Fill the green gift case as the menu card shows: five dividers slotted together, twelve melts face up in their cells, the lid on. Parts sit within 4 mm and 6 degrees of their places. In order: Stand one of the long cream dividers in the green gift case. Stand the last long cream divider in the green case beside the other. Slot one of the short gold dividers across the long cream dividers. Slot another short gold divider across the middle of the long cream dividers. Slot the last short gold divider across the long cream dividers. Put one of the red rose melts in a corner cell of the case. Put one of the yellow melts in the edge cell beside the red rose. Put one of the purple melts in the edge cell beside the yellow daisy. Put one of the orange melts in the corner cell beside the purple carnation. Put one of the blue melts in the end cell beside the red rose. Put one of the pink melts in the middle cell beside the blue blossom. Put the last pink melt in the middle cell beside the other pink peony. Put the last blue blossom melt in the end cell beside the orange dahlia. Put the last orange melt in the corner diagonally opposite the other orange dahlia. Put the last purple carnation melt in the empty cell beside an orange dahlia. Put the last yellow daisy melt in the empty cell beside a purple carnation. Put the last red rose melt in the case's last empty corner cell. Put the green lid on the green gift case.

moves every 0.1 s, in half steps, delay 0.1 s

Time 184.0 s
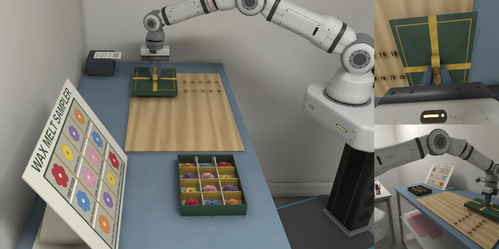C531 R476665620500600500400500493019e560577595

R519452440
R526466417
R529480404
R530490397
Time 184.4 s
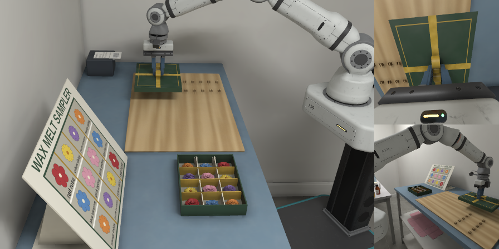C531 R480657606500600500400500493019e564564588

R531494395
R532498394
R532500394
R531500395
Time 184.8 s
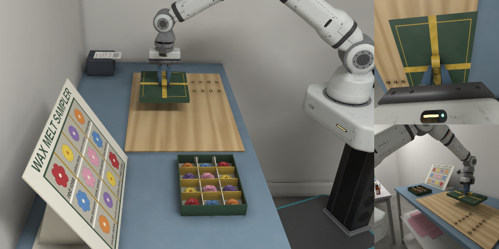C531 R487656583500600500400500493019e569554576

R531498395
R531498395500500500500
R531498395
R530498397
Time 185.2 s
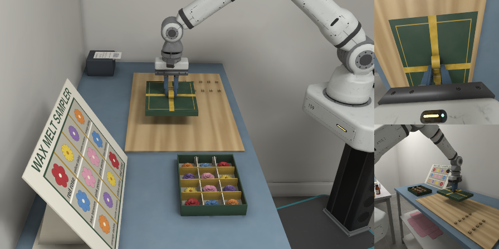C531 R494656560500600500400500493019e573548565

R531498398
R532500396
R531498395
R531498395500502500500
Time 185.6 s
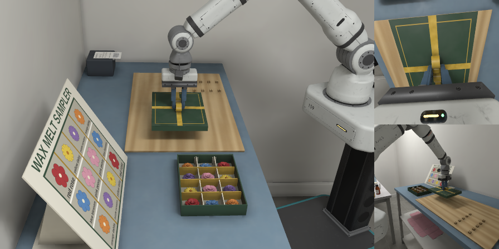C531 R501656538500600500400500493019e577545554

R531498395
R531500395
R530500397
R530500397
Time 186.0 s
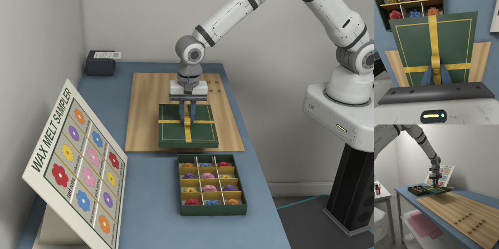C531 R508656515500600500400500494019e580544543

R531498395
R531498395
R531498395
R530500397
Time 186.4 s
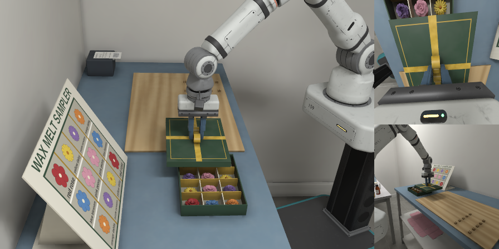C531 R515656492500600500400500494019e583546531

R530504400
R525506411
R522508427
R516508450
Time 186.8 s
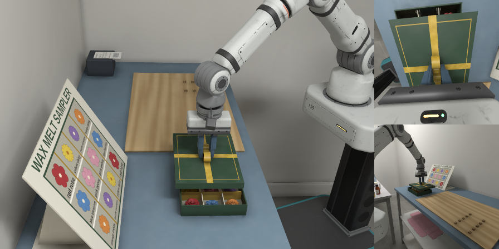C531 R521657472500600500400500494019e586550520

R510510467
R505508481
R502508491
hold
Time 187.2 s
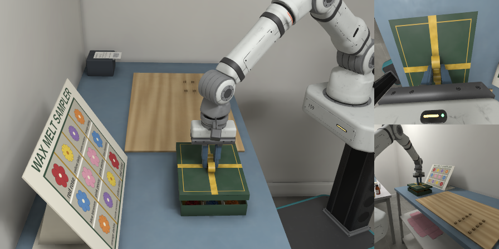C531 R523659465500600500400500494019e586553516

R500502500
hold
hold
hold
R502504501
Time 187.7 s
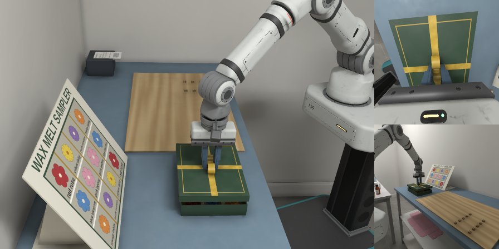C531 R523660465500600500400500494019e586554516

R502512501
R500516500500498500500
R500514500
R500512500
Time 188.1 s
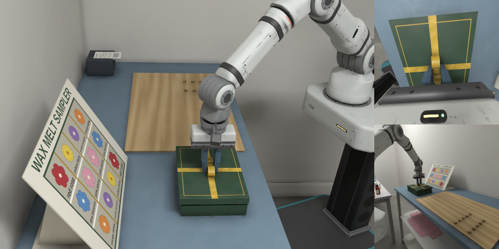C531 R523663465500600500400500493019e585555515

R500512500
R500512500
R500512500502500501500
R500514500
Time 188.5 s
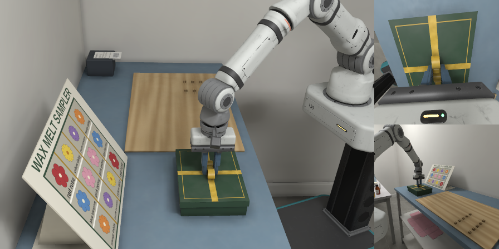C531 R524665465500600500400500493019e585556515

R500510500
R500506500
R500506500
R500506500
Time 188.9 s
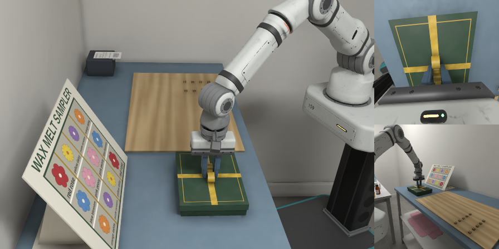C531 R523668465500600500400500493019e584557514

hold
R500504500
hold
hold
R500498500500500500500
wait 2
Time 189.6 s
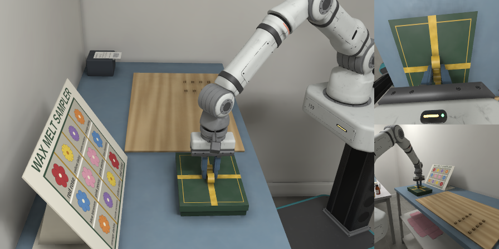C531 R523668465500600499400500493019e584557514

hold
R500500500500500500526
hold
hold
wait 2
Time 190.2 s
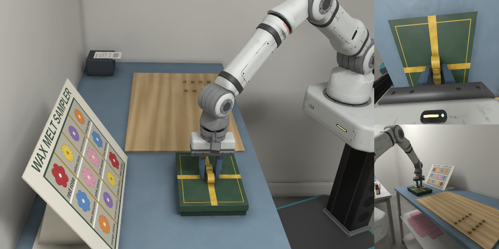C531 R523668465500600499400500493034e584557514

hold
R500496500
R500490500
R500478500
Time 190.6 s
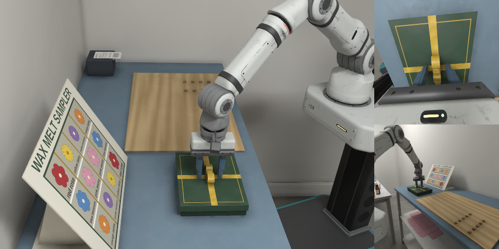C531 R523668465500600500400500493045e584557514

R502464501503500500500
R502448501503500500515
R500434500500500500500
R500426500
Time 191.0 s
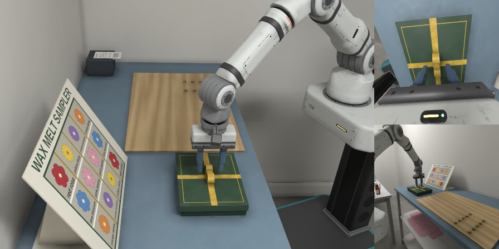C531 R523661465500600501400500493045e586554515

R500430500
R500440500
R500456500
R500470500
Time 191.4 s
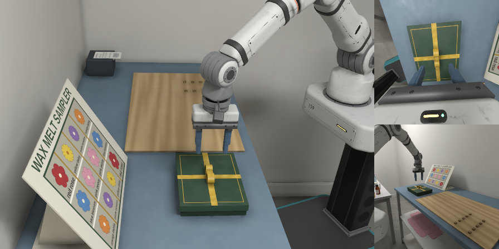C531 R523646465500600500400500493060e590548518

R500482500
R500490500
R500496500
R500498500
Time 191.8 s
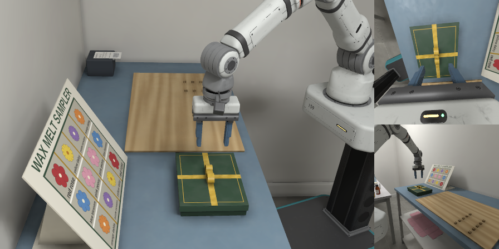C531 R523641465500600500400500493060e591546519

hold
hold
hold
hold
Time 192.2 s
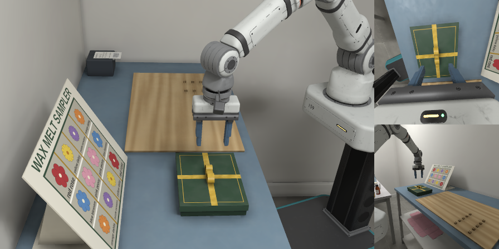C531 R523641465500600500400500493060e591546519

hold
hold
hold
hold
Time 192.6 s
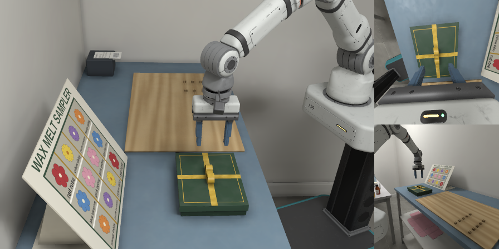C531 R523641465500600500400500493060e591546519

done
